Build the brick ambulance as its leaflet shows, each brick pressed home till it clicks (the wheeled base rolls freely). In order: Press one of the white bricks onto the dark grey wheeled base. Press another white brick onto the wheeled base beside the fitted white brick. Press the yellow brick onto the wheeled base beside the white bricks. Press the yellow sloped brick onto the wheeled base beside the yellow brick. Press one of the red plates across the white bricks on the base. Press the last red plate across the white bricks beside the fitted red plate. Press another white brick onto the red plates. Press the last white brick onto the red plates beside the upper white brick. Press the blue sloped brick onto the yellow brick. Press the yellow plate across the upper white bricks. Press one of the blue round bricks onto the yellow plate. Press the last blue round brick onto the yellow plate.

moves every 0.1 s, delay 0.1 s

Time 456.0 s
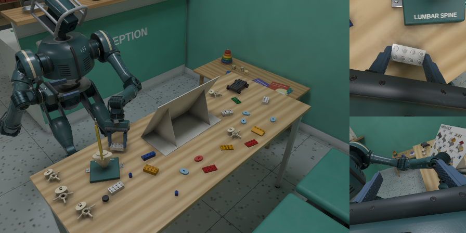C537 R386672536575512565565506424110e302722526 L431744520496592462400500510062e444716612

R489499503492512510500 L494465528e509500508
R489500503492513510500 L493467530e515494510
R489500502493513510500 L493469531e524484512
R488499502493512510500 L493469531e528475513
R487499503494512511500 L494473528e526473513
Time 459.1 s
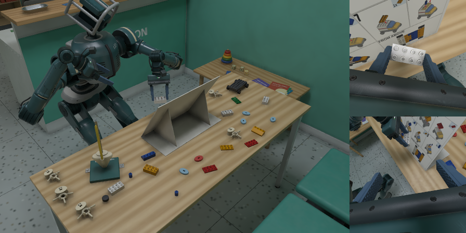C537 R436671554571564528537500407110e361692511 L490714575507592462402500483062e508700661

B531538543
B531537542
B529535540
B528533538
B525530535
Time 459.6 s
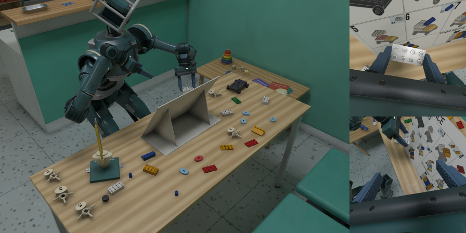C537 R475671571566564540551500414110e407692516 L525714601513592464406500467062e528700688

B523528532
L499500500 B521524528
B518521524
B514517520
B511513515
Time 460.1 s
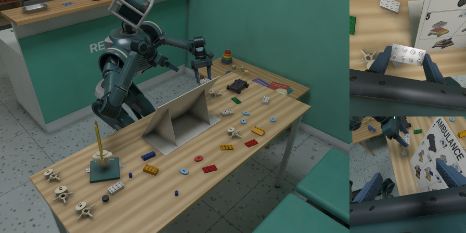C537 R500671586561564547561500420110e436692523 L546714621517592466410500457062e539700707

B508509510
B504504505
hold
hold
hold
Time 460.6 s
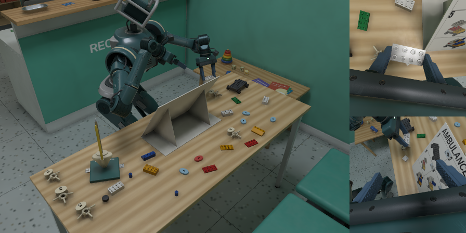C537 R505671590560564548563500422110e441692524 L550714626518592466411500454062e540700711

hold
L512504509500499500500
L525509518500497500500
L535513525500494500500
L539514528500492500500
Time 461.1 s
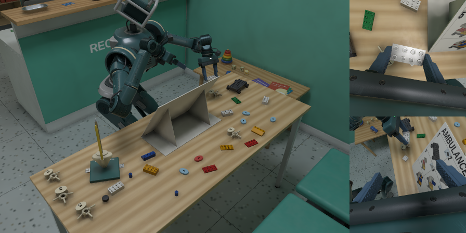C537 R505671590560564548563500422110e441692524 L557717632518593467413500451062e540701717

L541514529499492500500
L542515530500492499500
L541515530500492499500
L541514530500491500500
L541514530500491500500
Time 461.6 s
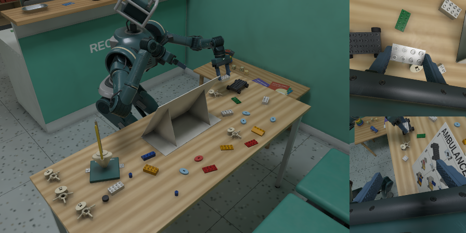C537 R505671590560564548563500422110e441692524 L580725648523592470421500438062e537702728

L541514529500492499500
L540515529500492499500
L539515529500492499500
L535514526500493500500
L531513522500494500500
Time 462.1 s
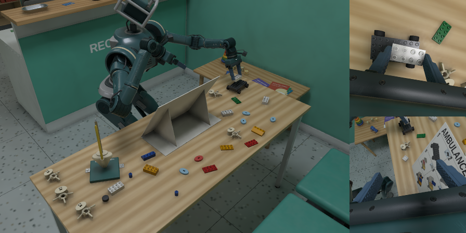C537 R505671590560564548563500422110e441692524 L603733664528592474432500427062e537702731

L523514516500495499500
L515515511500497499500
L507510505
hold
hold
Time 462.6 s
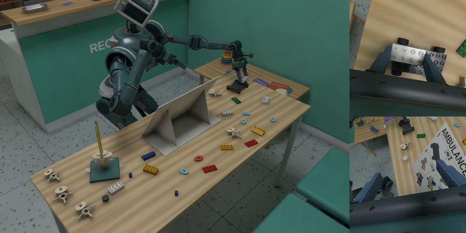C537 R505671590560564548563500422110e441692524 L612740671530592475436500423062e537702730

hold
hold
hold
L499499499
hold
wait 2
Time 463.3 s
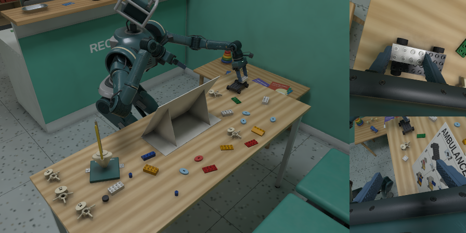C537 R505671590560564548563500422110e441692524 L611739671530592475436500423062e537702730

L500504499
L500508498500500501500
L500510499
L500507500
L500504500
hold
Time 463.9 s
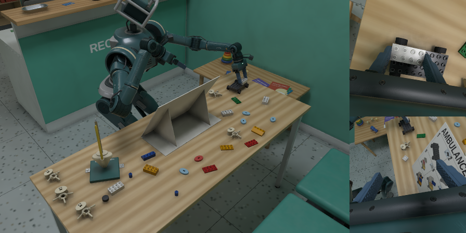C537 R505671590560564548563500422110e441692524 L611743670529592475436499423062e537703729

hold
L500509500501500501500
L501515500502500501500
L501519500503500501500
L501522499503500500500
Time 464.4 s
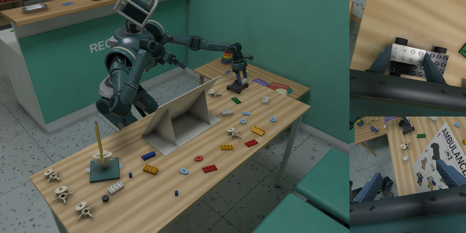C537 R505670590560564548563500422110e441692525 L612744670529593476436500423063e537704728

L500521499
L500521499503500501500
L501521500501500503500
L502521500499500505500
hold
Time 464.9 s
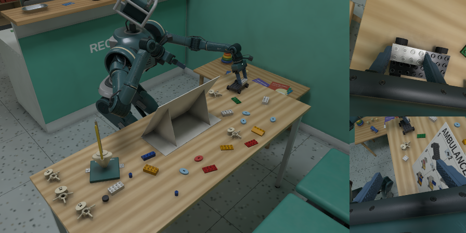C537 R504670590560564548563500422110e441692524 L612744670530592476436501423063e537704728

L500520499
L500520498500500503500
hold
hold
L500524498501500503500
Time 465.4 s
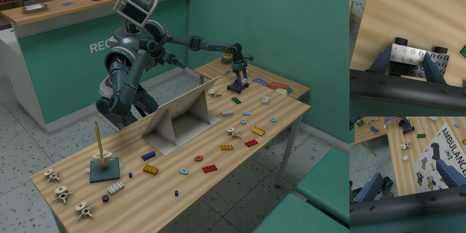C537 R504670590560564548563500422110e441692524 L612744671529592475437499423062e537704728

L500527498503500502500
L500528498
hold
hold
L500515500501501502500
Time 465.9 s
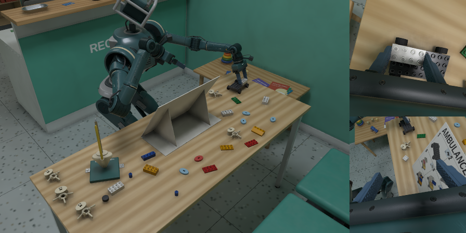C537 R504670590560564548563500422110e441692524 L612744670530592476437500422062e537704728

L499504500501501501500
L499502500
L500501500
L500501500500500500500
hold
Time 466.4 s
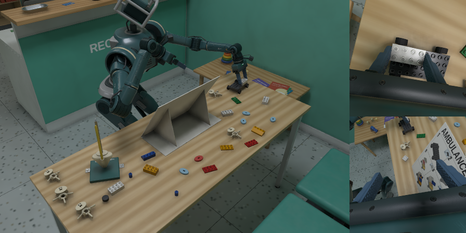C537 R505670590560564548563500422110e442692524 L612744670529593476436500423062e537704729

hold
hold
hold
L500502500
hold
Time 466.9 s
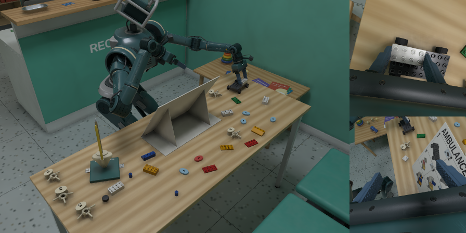C537 R505670590560564548563500422110e442692524 L612744670530592476437500423062e537704729

hold
hold
hold
L500501501
hold
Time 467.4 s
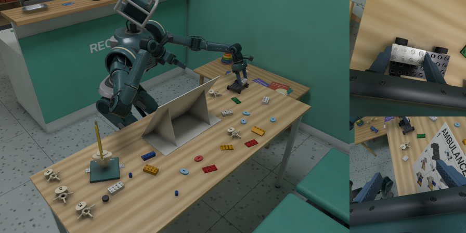C537 R505671590560564548563500422110e442692524 L612744670530592476437500423062e537704729

hold
hold
L500501500500500501516
hold
hold
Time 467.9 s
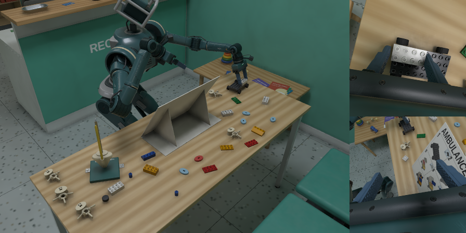C537 R505671590560564548563500422110e442692524 L612744670529593476437499423077e537703729

hold
hold
hold
L500500500
hold
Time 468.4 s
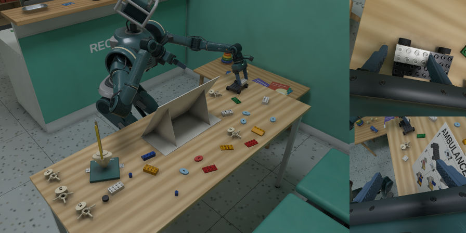C537 R505671590560564548563500422110e442692524 L612744670529593476437500423078e537704729

L500500500
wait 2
L499483499500502499500
L498466496500504499500
L491463483499506498500
L482470467498509498500e503496491
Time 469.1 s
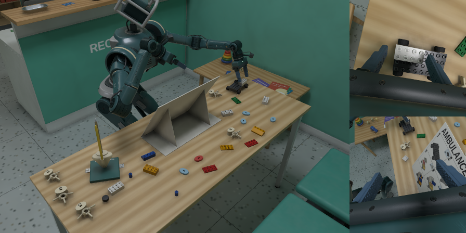C537 R505671590560564548563500422110e442692524 L611735669529592475434500425078e538700729

L477481458498509498500e503502485
L474491454498509498500
L473498452498510499500
L472500451497510499500
L472501451497510498500
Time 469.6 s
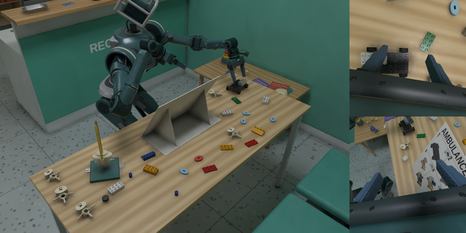C537 R505671590560564548563500422110e442692524 L597727644527590466421500439078e539701719

L472502451497509498500
L472503451497509499500
L473504452497510499500
L474507452497510498500
L476511455498509499500
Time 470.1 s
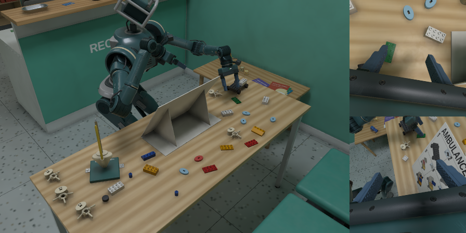C537 R505671590560564548563500422110e442692524 L582729617522587456411500454078e539704705

L480518461498508499500
L487523469497507499500
L494526481498506499500
L499524491499504499500
L501514497
